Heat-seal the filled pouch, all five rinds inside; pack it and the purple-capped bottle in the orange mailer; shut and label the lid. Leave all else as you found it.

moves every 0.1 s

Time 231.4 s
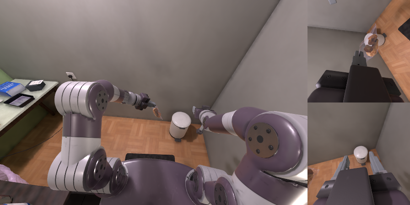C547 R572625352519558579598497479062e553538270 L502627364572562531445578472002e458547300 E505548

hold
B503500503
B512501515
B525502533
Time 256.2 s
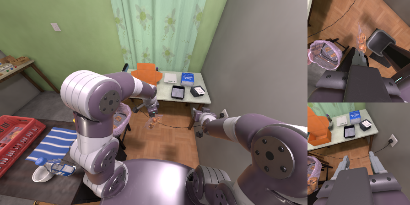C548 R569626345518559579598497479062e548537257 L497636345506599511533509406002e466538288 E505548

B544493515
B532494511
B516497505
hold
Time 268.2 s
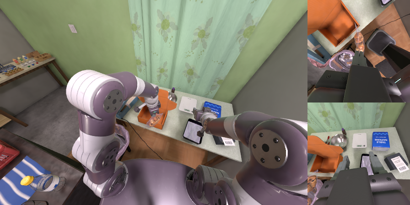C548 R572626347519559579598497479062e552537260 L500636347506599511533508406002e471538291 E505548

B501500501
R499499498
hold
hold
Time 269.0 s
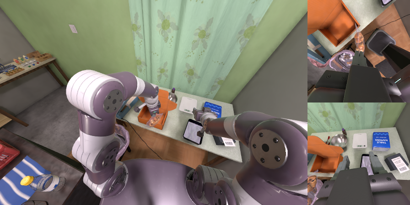C548 R572626347519559579598497479062e552537261 L500636347506599511533509406002e471538291 E505548

B503499501
B503499501
B503500501
B504500501
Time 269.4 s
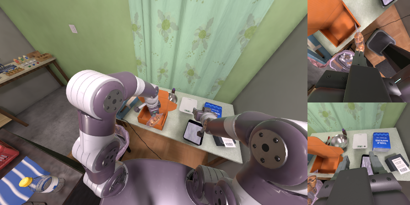C548 R572626347519559579598497479062e551537261 L500636347506599511533509406002e471538291 E505548

B504499501
B504499501
B504499502
B505499502
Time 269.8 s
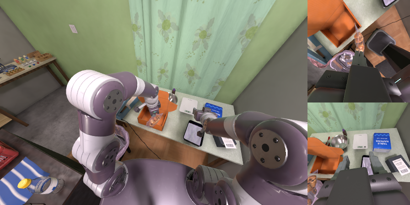C548 R572626347519559579598497479062e552537261 L500636347506599511533508406002e471538291 E505548

B505499502
B505499501
B506499502
B506499502
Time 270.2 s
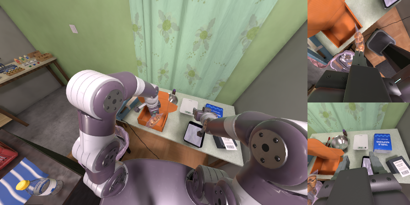C548 R572626347519559579598497479062e552537261 L500636347506599511533509406002e471538291 E505548

B506499502
B505499502
B505499502
B505499502
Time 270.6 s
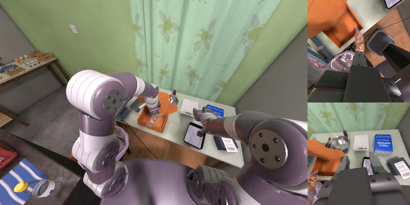C548 R572626347519559579598497479062e552537260 L500636347506599511533508406002e471538291 E505548

B506499502
B506499502
B506499501
B505499501
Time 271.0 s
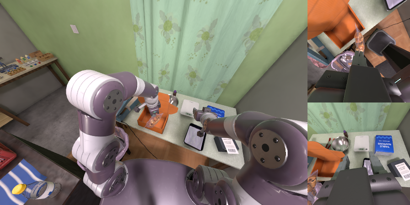C548 R572626347519559579598497479062e552537260 L500636347506599511533508406002e471538291 E505548

B505499502
B505499502
B505499502
B505499502
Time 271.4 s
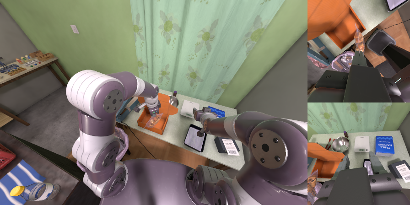C548 R572626347519559579598497479062e552537261 L500636347506599511533508406002e471538291 E505548

B505499502
B505499501
B504499501
B504500501
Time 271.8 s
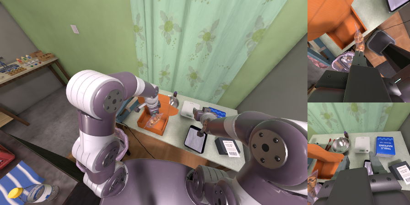C548 R572626347519559579598497479062e552537261 L500636347506599511533508406002e471538291 E505548

B503500501
B503499501
B503499501
B503499501
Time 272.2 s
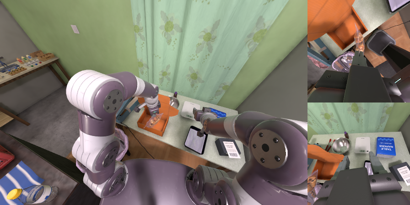C548 R572626347519559579598497479062e552537261 L500636347506599511533508406002e471538291 E505548

hold
B502500501
hold
B502500501
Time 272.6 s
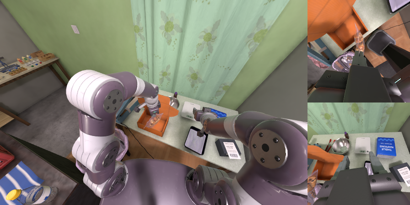C548 R572626347519559579598497479062e552537261 L500636347506599511533509406002e471538291 E505548

hold
hold
B503499501
B514497504
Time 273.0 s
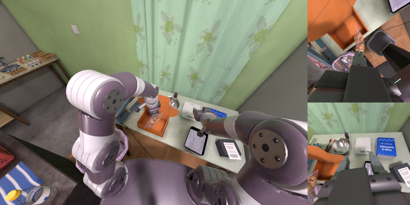C548 R572626347519559579598497479062e552537261 L500636347506599511533509406002e471538291 E505548

B530495510
B545493515
B552491517
L501502505499499500500 B551491517
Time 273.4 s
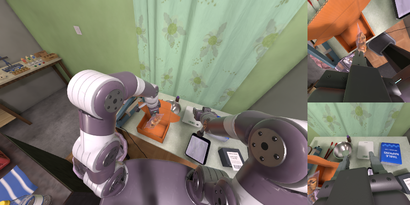C548 R572626348519559579598497479062e552537261 L500636347506599511533508406002e471538292 E505548

L500499498 B543492514
B528495510
B512498504
hold
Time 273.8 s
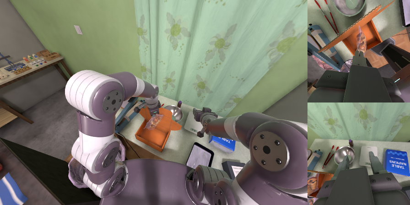C548 R572626345519559579598497479062e551537257 L500636345506599510534508406002e470538288 E505548

hold
hold
hold
hold
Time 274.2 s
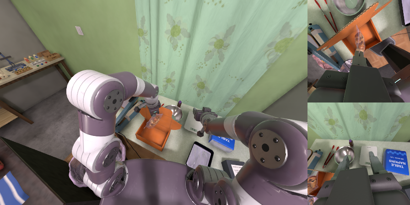C548 R572626347519559579598497479062e552537261 L500636347506599511534508406002e471538291 E505548

hold
hold
hold
hold
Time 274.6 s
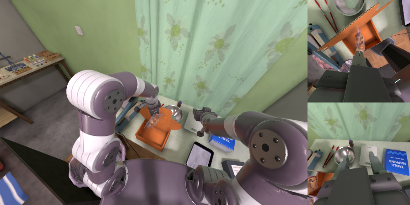C548 R572626347519559579598497479062e552537261 L500636347506599511534508406002e471538291 E505548

hold
R498513516500499501500e507503530 L495516502503500503500
R496527532499498501503e511509556 L489532504505500505500
R496535540499498501500e511516565 L487541506506500506500
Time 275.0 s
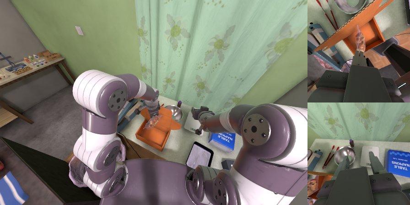C548 R571631354517559579598498480065e554538273 L498643348502599514533513407002e473540295 E505548

R495535540499498502500 L487541507506501504500
R495533538500498502500 L489540504504501500500
R495532537500497502500 L491538502502502497500
R495532537 L494538501501502494500
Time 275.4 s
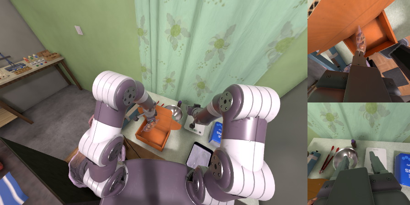C548 R569645370513561578599500483065e557548294 L494660350501598519531518407002e476546303 E505548

R495532537499499501500 L497537501500502492500
R496532536 L498537501501501494500
R496531534500502500500 L498536501503501497500
R497529531500503500500 L501532496
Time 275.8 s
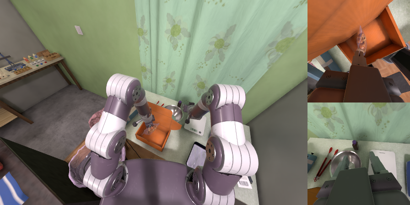C548 R568657383512562578599500484065e557561310 L493674350509598520531516406002e478555314 E505548

R496528530500503500500 L503527490
R496527530501503500500 L506523485
R496528530501504500500 L507521483
R497528530500504500500 L507520482500500501500
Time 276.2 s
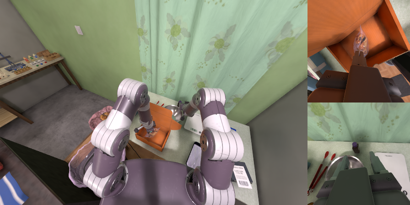C548 R567671398517562577598500478065e555574321 L495686346509597522531518406002e483563318 E505548

R497528530500503500500 L507518483501499503500
R496528531500503500500 L506517484501499504500
R496528530501503500500 L505516486501499503500
R497528530501503500500 L505516487501499502500
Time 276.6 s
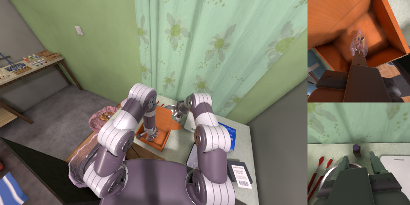C548 R565683411520562576596500474065e553589329 L498694339505597523531520407002e491569319 E505548

R497526528500503500500 L505516488501499502500
R497516517 L505517488501500503500
R497505506 L504516488501500503500
L502510492
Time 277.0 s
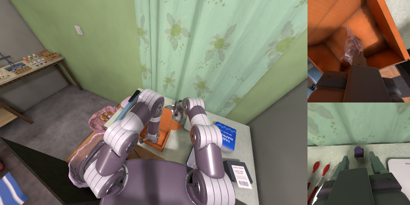C548 R565691419522562575596500471065e551600333 L500701334501597524531523408002e499576318 E505548

hold
L500499499
hold
hold
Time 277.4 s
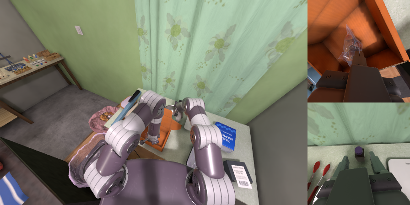C548 R564690419522562575596500471065e551600333 L501702334500597524531523408002e500577318 E505548

R500499499
hold
L500498499
hold
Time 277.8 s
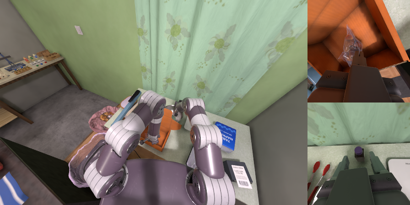C548 R564690419522562575596500471065e551600333 L501702334500597524531523408002e499576318 E505548

L500499500
hold
hold
R503504505498501500500 L500499499500500500520
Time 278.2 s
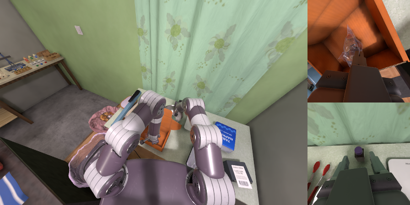C548 R564690419522562575596500471065e551600333 L501702334500597524531523408002e499576318 E505548

R506510511496502501500
R506513513494503502500
R505511512494503502500
R504510510496501501500
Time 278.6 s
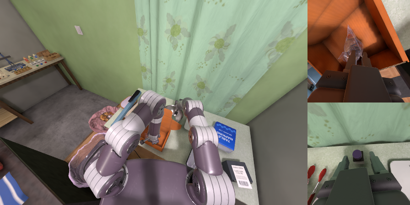C548 R567695424524568570595500468065e552607335 L501701334500597524531523408022e499576317 E505548

R503509508497500501500 L499496499
R503509507497500501500 L499480499501499502500
R503508507 L500463499501499504500
R503509506498500500500 L499455499502498504500
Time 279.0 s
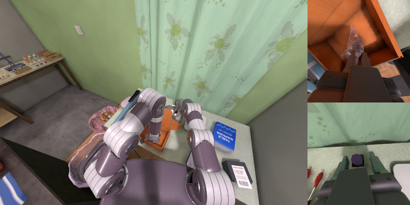C548 R568700428523571567595500468065e553614336 L501694334497597525531525408022e499569314 E505548

R502508505498500501497 L494456501502498503505
R500506503 L482460505503496500500
R499502501499500500497 L470466509504494497504
R499498500500500500497 L459470512505493494500
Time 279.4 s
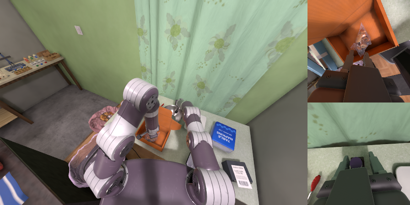C548 R569703431522573565595500467060e554621336 L494677336496596529536529411031e489554308 E505548

R499498498500500500497e500500499 L454471513505492492504e448478488
R499498498500500500497 L452472513505492491500
R499499497500500500497 L453473514506492491505
R500499498500500500497 L455474514506492492500
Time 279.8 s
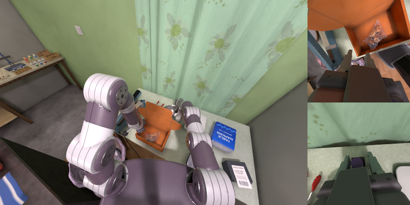C548 R569702431522573565595500467054e554620336 L476665342505593536549530418040e467546300 E505548

R500499498500500500497 L456475513505492493500
R500499499500500500497 L469482508503494496500
R500499499501499500497 L485492504
R501499499500500500497 L496497501
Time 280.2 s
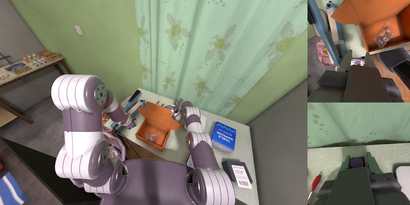C548 R569702431522573565595500468048e555621336 L464659346509591541557529423040e458542295 E505548

R501499498500500500497
R500499498500500500497
R499498498500500500497
R499499499500500500497
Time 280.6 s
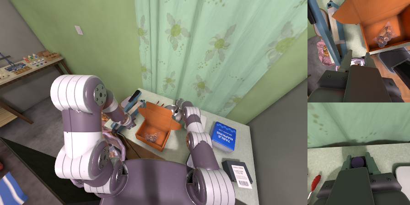C548 R569702431522573565595500468042e554620336 L464658346508591541557530423040e458542295 E505548

R500499499500500500497
R500499498500500500497
hold
hold
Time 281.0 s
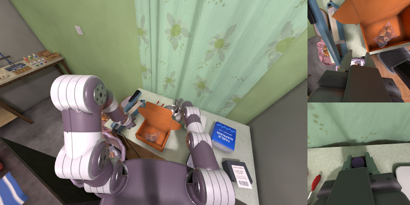C548 R569702431522573565595500468040e554620336 L464658346508591541557530423040e458542295 E505548

R501492499503500499500
R501484500505500498500
R500477500506499498500e499478502
R500473499507499498500e500474502
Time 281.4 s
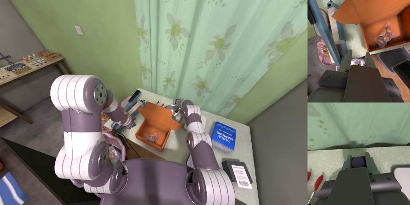C548 R569698431523569569595500468040e554615336 L464658346508591541557530423040e458542295 E505548

R500470499508498498500e501472500 Le500499503
R500471498508496497500e502473499 Le500500500
R502469493509494497500e506470497
R503466487509491498500
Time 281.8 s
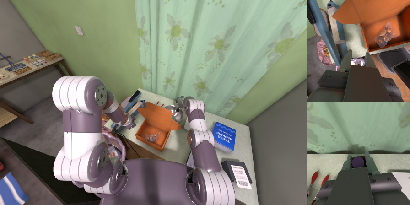C548 R570686430522559577596499473040e555603336 L464659346508591541557530423040e458543295 E505548

R504466481509489499500
R504467480509488499500
R502480487506492499500
R501492495
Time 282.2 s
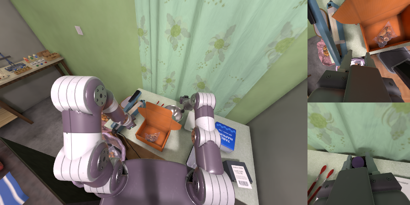C548 R571674423511550586599500487040e560590333 L464659346508591541557530423040e458542295 E505548

hold
hold
hold
hold
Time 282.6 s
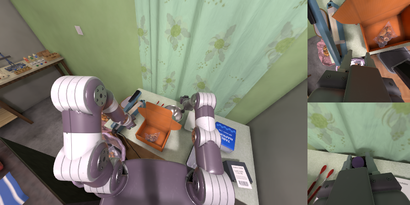C548 R571674423511550586599500487040e560590332 L464659346508591541557530423040e458542294 E505548

R498487481497500501500
R495477462494500502500
R494471453493501502500
R494472452493501502500
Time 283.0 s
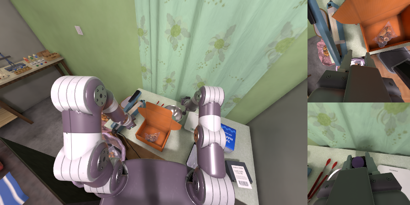C548 R570666409510556582599501486040e560576327 L464659346508591541557530423040e458542295 E505548

R494471453493501502500
R494472454492501502500
R494473454492501502500
R493473453492501502500
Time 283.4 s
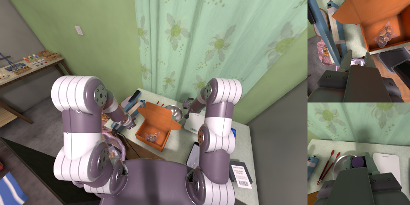C548 R567654389510565576599503485040e558558315 L464659346508591541557530423040e458543295 E505548

R493472452493501502500
R494472453493501502500
R494472453492501503500
R492474453491501503500
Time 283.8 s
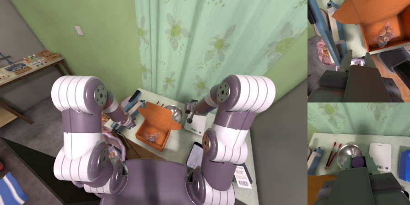C548 R565643370508572569598504483040e556543297 L464659346508591541557530423040e458543295 E505548

R488479453490501503500
R483484455488501504500
R483492466489500504500
R486498476491500504500
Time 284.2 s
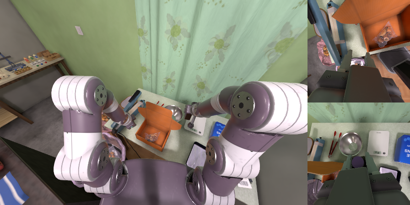C548 R559638355505582557598507482040e553535281 L464659346508591541557530423040e458543296 E505548

R486501483492500504500
R486501484492500503500
R487500483492500502500
R483501478490500503500
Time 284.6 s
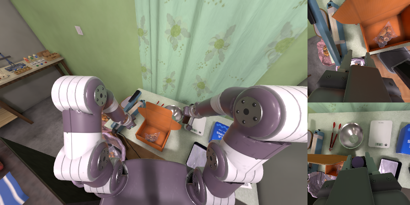C548 R554638347501588548598509481040e552534276 L464659346508591541557530423040e458543295 E505548

R474502469486501504500
R466507464483502505500
R463517469483503505500
R464527480485504505500e488508525
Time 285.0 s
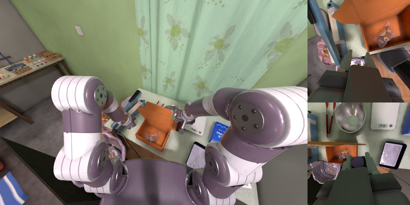C548 R541643335498596528596510475040e549534275 L464659346508591541557530423040e458543296 E505548

R465536492488504504500e484514539
R466542499490505503500e479520547
R466544501491506502500e475524548
R467543500491506501500e473528544
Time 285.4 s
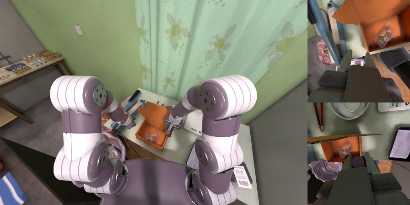C548 R527660334497599513594507466040e541541292 L464658346508591541557530423040e458542294 E505548

R468543500492506500500e470531540
R468543500492507499500
R467544500492507499500
R472537500494505499500
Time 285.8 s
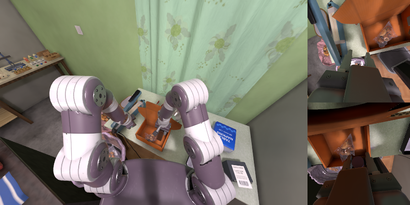C548 R514678335500600501590500457040e528554308 L464658346508591541557530423040e458542294 E505548

R484521500497503500500
hold
hold
hold
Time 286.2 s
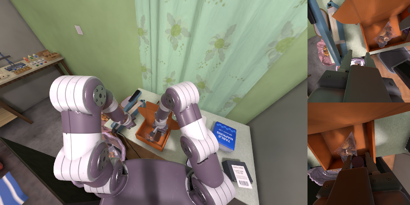C548 R512681335500600500589500455040e524559311 L464658346508591541557530423040e458542294 E505548

hold
hold
R500500500
hold
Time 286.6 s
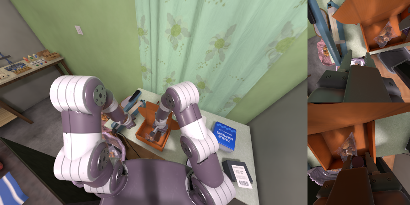C548 R512681335500600500589500455040e524559311 L464658346508591541557530423040e458542294 E505548

hold
hold
R502515499
R503532498
R504540498
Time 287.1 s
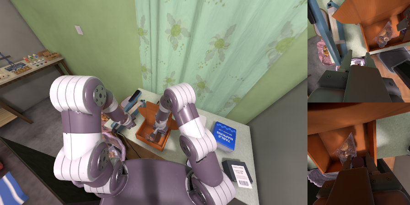C548 R512688335500600500589500455040e523565315 L464658346508591541557530423040e458542295 E505548

R503538498
R503533497
R502525498
R502517501
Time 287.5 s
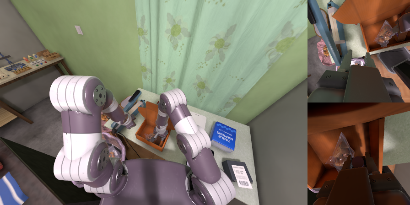C548 R513702335500600500589500455040e520576321 L464658346508591541557530423040e458542294 E505548

R503512504
R504509506
R505508507
R504510507
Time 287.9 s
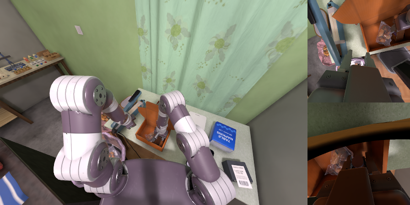C548 R515706337500600500589500455040e521581324 L464658346508591541557530423040e458542294 E505548

R504511506
R504512504
R504514503500499500500
R502514501
